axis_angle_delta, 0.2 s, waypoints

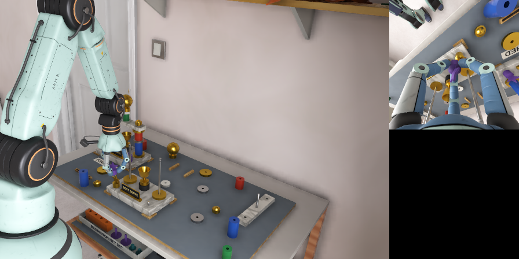R 318 94 120, 0 0 -100, 91 41 0, 19, tips 0 -16 146, 16 9 146, -16 9 146. Base. Camera -351 -727 754, 74 53 -41, 60 -80 6

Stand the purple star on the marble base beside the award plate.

position: -0.2 -5.3 0.3; rotation: 0.00 0.00 -1.00 9.1; gripper: 0.5; thumb: 0.0 1.2 -0.6; index: -1.5 -0.8 -0.8; middle: 1.5 -0.8 -0.8
base: 0.0 0.0 0.0
